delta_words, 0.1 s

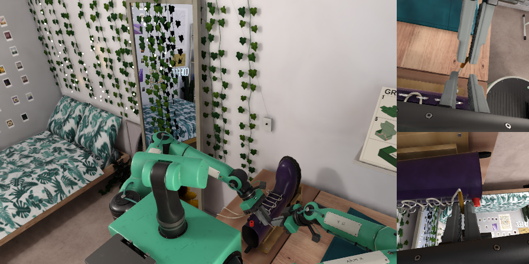R 219 962 864, -57 66 48, -59 8 -81, 6. L 189 977 889, 51 75 -42, -64 1 -77, 16. Base. Camera 1903, -5 51 86, 100 10 0

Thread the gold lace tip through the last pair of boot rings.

R right 0 tipnear 3 cw 4 tipleft 3 close 6 L right 10 near 8 tipaway 0 B500500500
